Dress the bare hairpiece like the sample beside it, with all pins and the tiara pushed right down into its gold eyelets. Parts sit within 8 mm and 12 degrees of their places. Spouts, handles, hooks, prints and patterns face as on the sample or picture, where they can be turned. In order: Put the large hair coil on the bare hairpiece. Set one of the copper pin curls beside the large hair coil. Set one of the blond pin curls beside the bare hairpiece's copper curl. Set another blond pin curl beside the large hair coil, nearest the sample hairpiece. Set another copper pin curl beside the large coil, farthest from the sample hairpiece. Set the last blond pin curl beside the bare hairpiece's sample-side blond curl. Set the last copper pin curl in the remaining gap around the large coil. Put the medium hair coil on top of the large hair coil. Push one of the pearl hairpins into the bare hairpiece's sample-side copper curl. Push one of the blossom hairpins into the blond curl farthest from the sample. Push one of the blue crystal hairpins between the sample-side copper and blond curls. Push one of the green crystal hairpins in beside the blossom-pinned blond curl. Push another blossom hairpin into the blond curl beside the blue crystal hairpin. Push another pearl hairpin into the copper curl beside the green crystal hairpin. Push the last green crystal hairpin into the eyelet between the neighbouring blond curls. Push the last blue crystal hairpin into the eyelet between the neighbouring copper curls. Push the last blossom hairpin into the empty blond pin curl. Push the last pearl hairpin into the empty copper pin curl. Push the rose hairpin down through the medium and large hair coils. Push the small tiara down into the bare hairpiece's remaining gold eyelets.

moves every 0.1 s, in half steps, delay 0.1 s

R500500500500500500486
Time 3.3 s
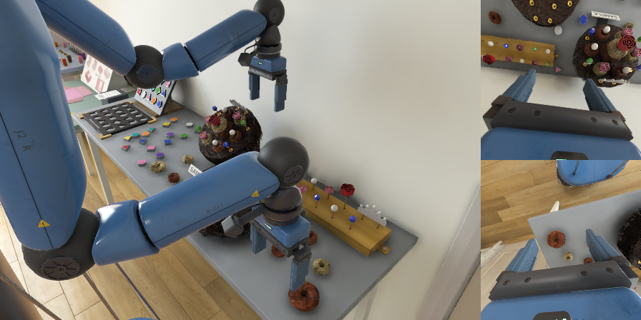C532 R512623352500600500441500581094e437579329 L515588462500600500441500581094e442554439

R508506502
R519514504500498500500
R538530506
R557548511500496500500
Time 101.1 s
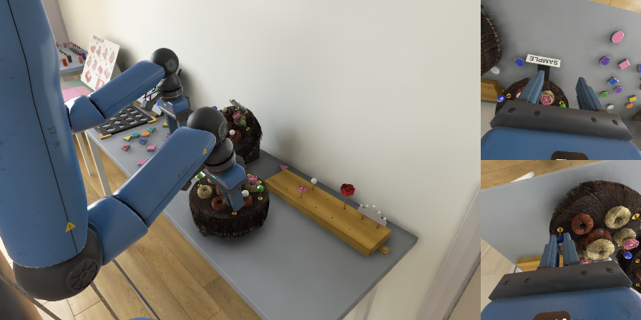C532 R493624398520596517437500578013e439579321 L450619474505600504437500578063e386579423

R500500500500500500500
hold
hold
hold
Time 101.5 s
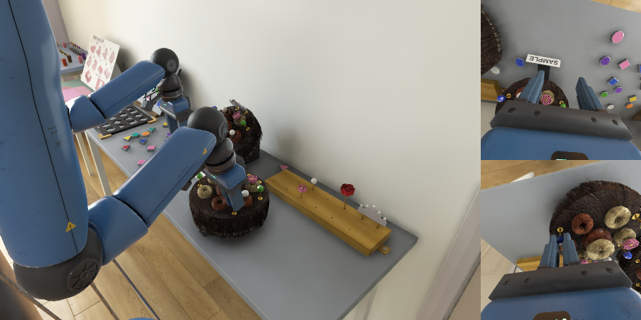C532 R493624398520596517437500578013e439579321 L450619474505600504437500578063e386579423

R500500500500500500520
hold
hold
hold
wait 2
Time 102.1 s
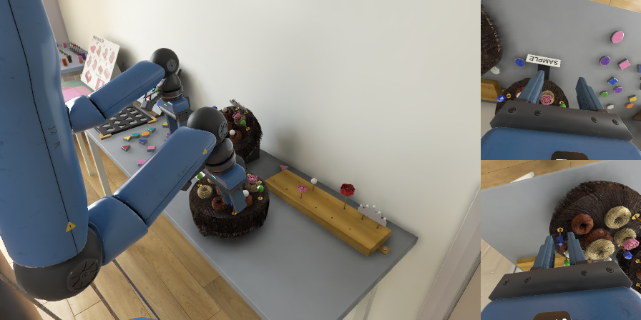C532 R493624398520596517437500578034e439579321 L450619474505600504437500578063e386579423

hold
R500490500
R501478498498500499500
R510466506498504499500
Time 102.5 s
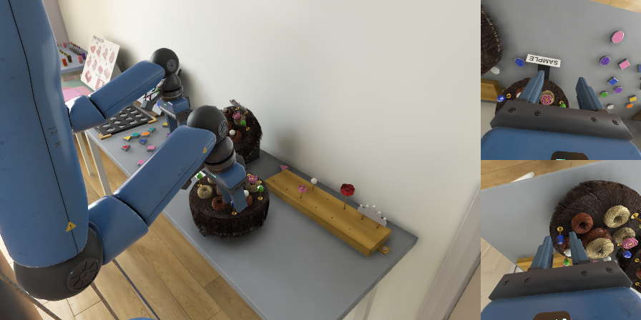C532 R493622398520596516437500578033e439579322 L450619474505600504437500578063e386579423

R525458517500508500500
R548468533499510502500
R571488549499512502500
R584502557500512500500
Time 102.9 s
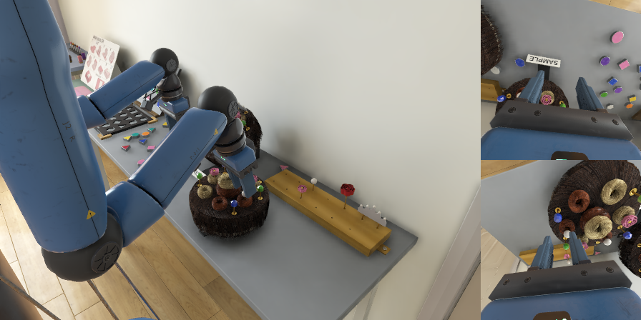C532 R503616405521597515443500582033e446579333 L450619474505600504437500578063e386579423

R588506560500512500500
R588506560500512500500
R586504558501512498500
R583510559501514498500
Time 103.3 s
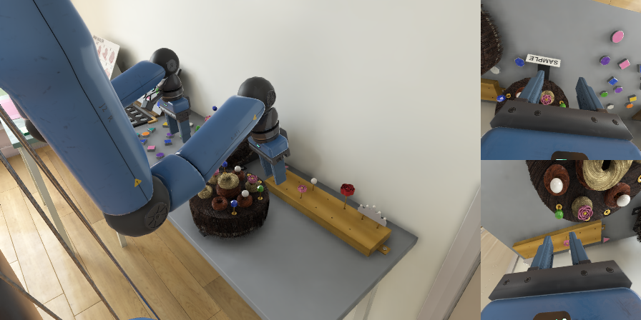C532 R522617418522597513450500587033e460576350 L450619474505600504437500578063e386579423

R582520558500514500500
R572540548500514500500
R555566537501514498500
R532574521501512498500
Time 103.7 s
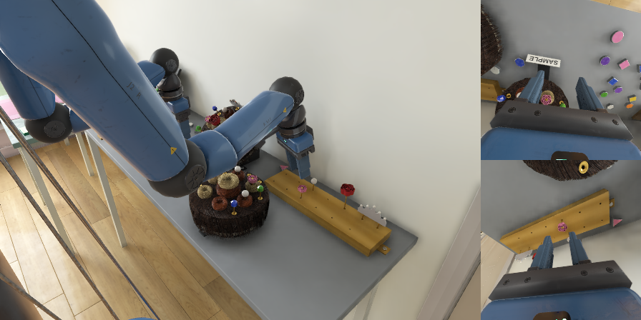C532 R538626429523597510460500592033e472570363 L450619474505600504437500578063e386579423

R512564507501508498500
R502552501501504498500
R498540499
R498524499
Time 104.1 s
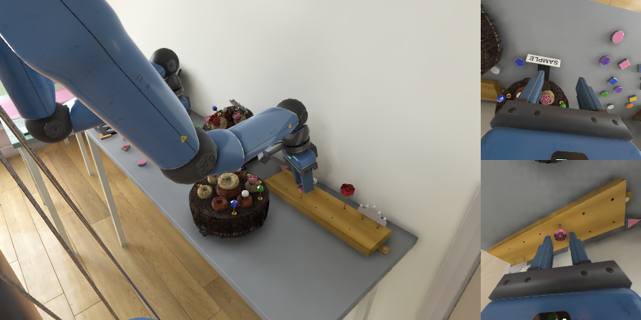C532 R540638430524597509464500593033e474568365 L450619474505600504437500578063e386579423

hold
hold
hold
R498500499500500500481
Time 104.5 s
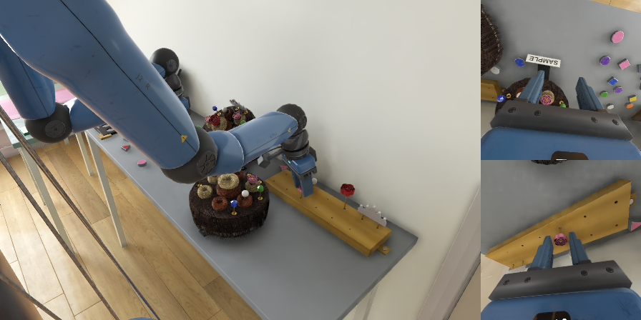C532 R540639430524597509464500593033e474568365 L450619474505600504437500578063e386579423

hold
hold
hold
hold
hold
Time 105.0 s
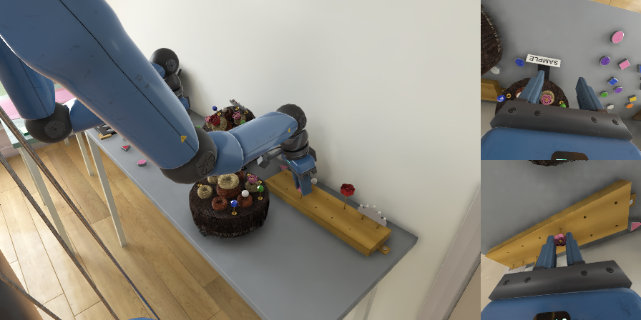C532 R540639430524597509464500593022e474568365 L450619474505600504437500578063e386579423

hold
R500490500
R500474500
R498454499
R498436499
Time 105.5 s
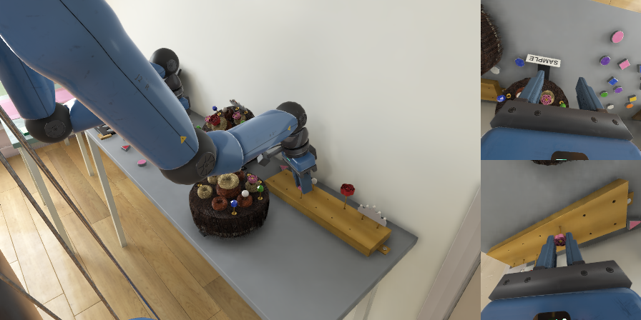C532 R540637430524597509464500593022e474568365 L450619474505600504437500578063e386579423

R488422497
R471412494
R450416491
R429428486
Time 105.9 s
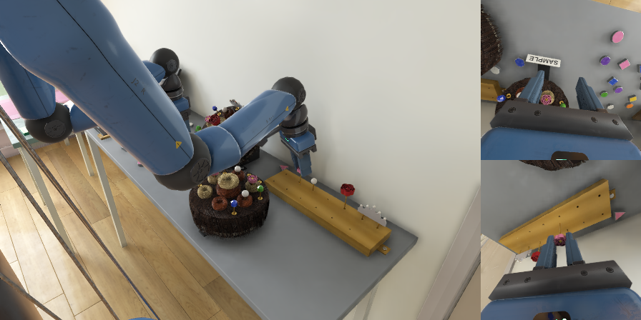C532 R535618429525596510464500593022e469571362 L450619474505600504437500578063e386579423

R414448481
R403466479
R398476479
R396480480
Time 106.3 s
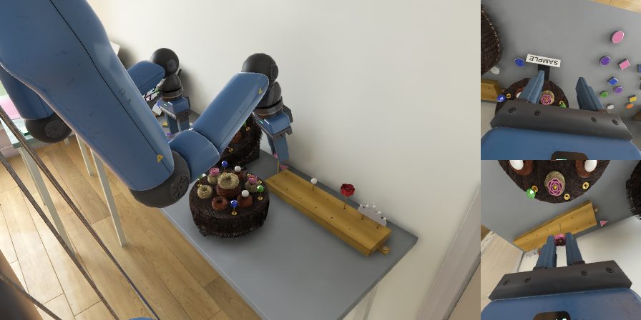C532 R516607425525596509464500593022e459575354 L450619474505600504437500578063e386579423

R397480481
R398480479
R398482479
R396486480
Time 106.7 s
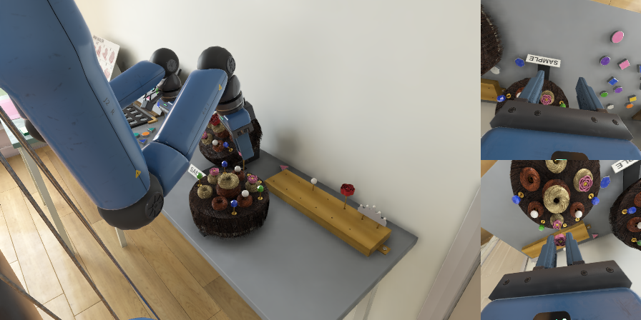C532 R494603421525596509464500593022e451578346 L450619474505600504437500578063e386579423

R406506481
R426538484
R452550490
R480544495
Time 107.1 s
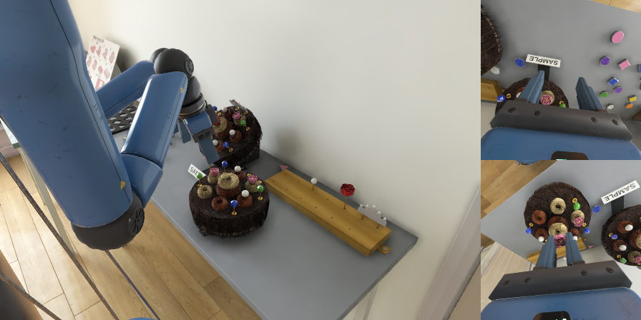C532 R476606417525597509464501593022e446579338 L450619474505600504437500578063e386579423

R496528500
R500512500
hold
hold
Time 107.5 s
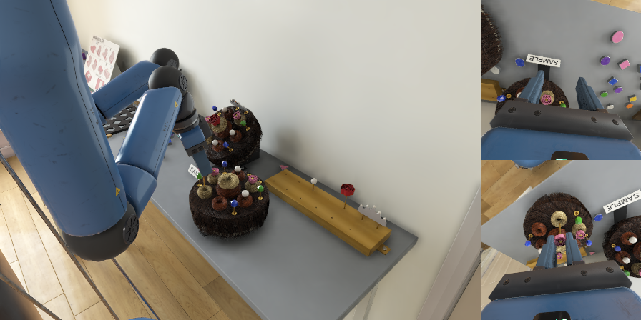C532 R474611417524597509464500593022e446579337 L450619474505600504437500578063e386579423

R499510497
R500522496
R501534498
R500540500
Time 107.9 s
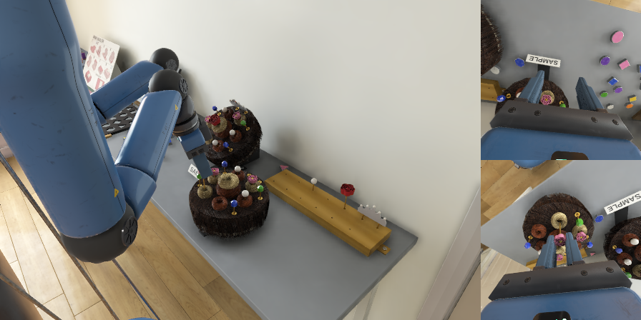C532 R474615416524597509464500593022e446579335 L450619474505600504437500578063e386579423

R500538500
R500534500
R501532498
R501526498
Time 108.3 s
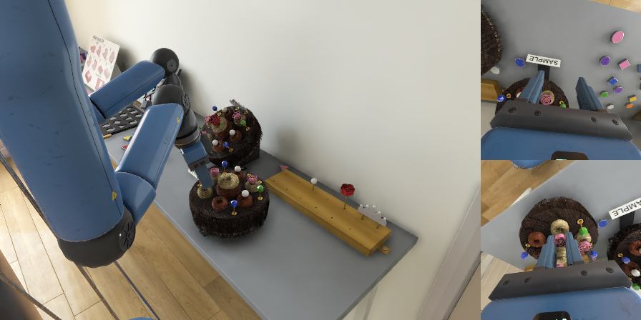C532 R474622416524597509464500593022e445579334 L450619474505600504437500578063e386579423

R500516500
R500512500
R500506500
R500502500
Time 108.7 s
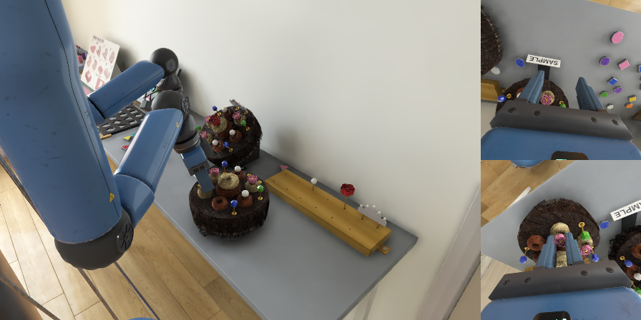C532 R474624416525596509464500593022e445579333 L450619474505600504437500578063e386579423

R500500500
hold
hold
R500500500500500500513
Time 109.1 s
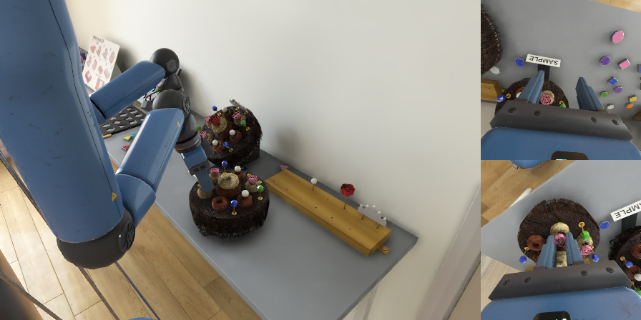C532 R474624416524597509464500593022e445579333 L450619474505600504437500578063e386579423

hold
hold
hold
R500496500
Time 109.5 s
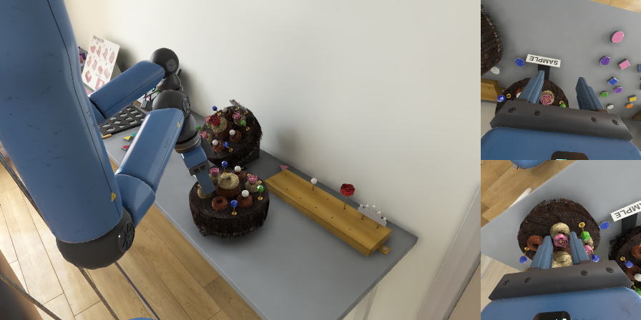C532 R474624416524597509464501593035e445579333 L450619474505600504437500578063e386579423

R500486500
R500472500
R508454502500496500500
R520442505500494500500
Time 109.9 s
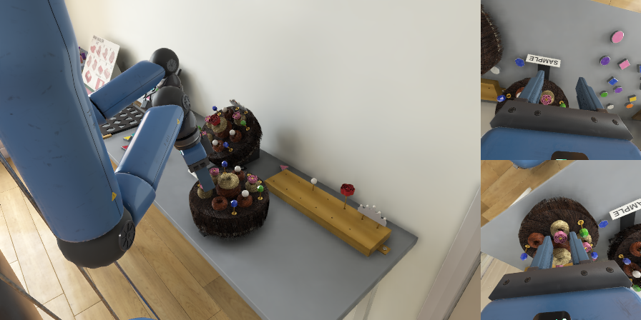C532 R474621416524597509464500593035e445579334 L450619474505600504437500578063e386579423

R549456515500490500500
R578480526500488500500
R595502529500490500500
R597518528500490500500
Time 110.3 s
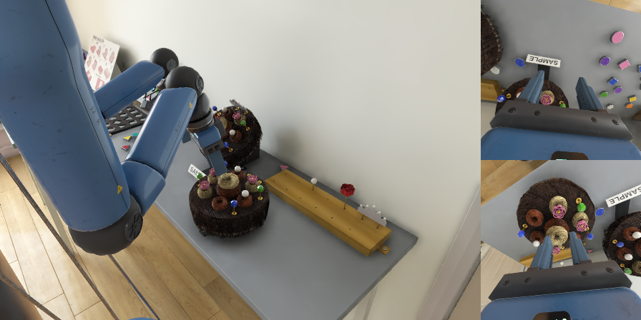C532 R487612420523597511457500590035e449579343 L450619474505600504437500578063e386579423

R596524530500490500500
R596526530501490498500
R595526529501490498500
R595524529501492498500
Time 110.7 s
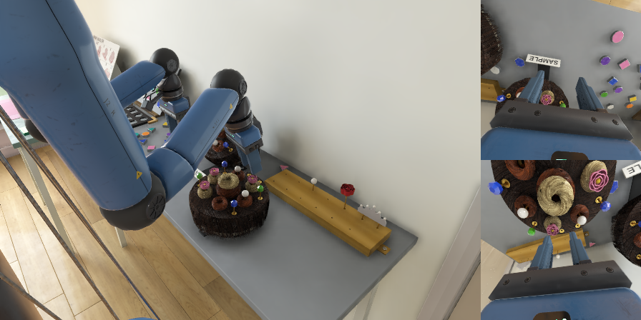C532 R509617427522597513450500586035e458576353 L450619474505600504437500578063e386579423

R596524530501492498500
R596526530500490500500
R596526530500490500500
R595526529501490498500
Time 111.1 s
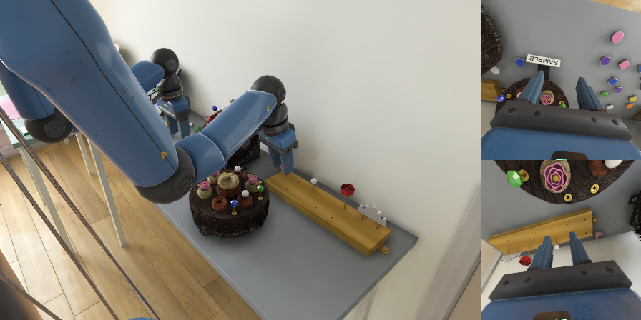C532 R530623433521597514444500583035e470570363 L450619474505600504437500578063e386579423

R589532527501490498500
R578538526501492498500
R551544516501494498500
R521548508500494500500
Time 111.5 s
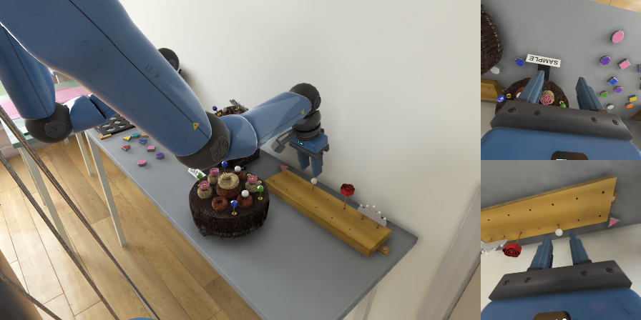C532 R547629438520597516439500579035e481562371 L450619474505600504437500578063e386579423

R503544502
R497532501
R496518500
R497506501
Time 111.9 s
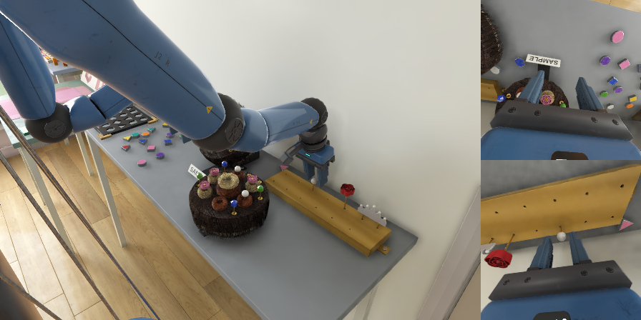C532 R550639439520597516437500578035e486558374 L450619474505600504437500578063e386579423

hold
hold
R500500500500500500475
hold
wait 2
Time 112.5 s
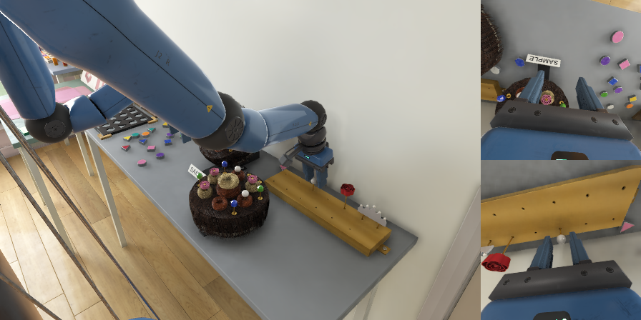C532 R550639439520597516437500578035e486558374 L450619474505600504437500578063e386579423

hold
hold
hold
hold
R498490499500500500495
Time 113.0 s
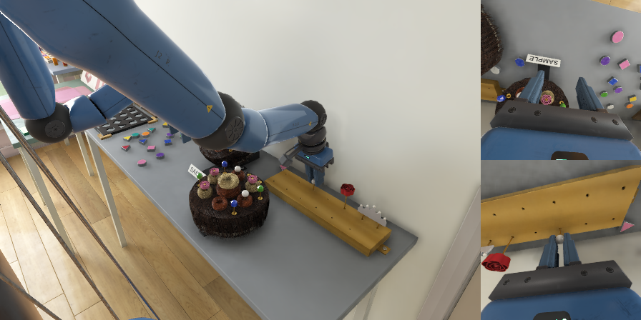C532 R550639439520597516437500578015e486558374 L450619474505600504437500578063e386579423

R498474499
R498454499
R497436498
R484422492
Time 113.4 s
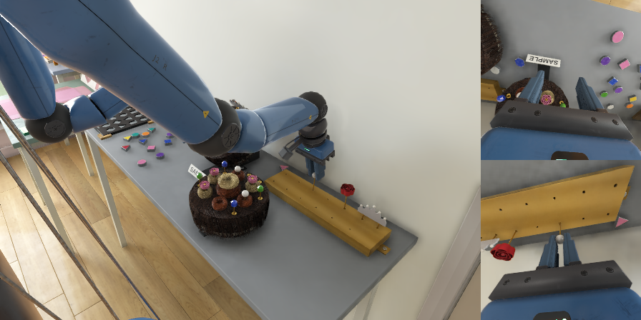C532 R550632439520597516437500578015e484560373 L450619474505600504437500578063e386579423

R465416481
R443424471
R423446461
R411464454
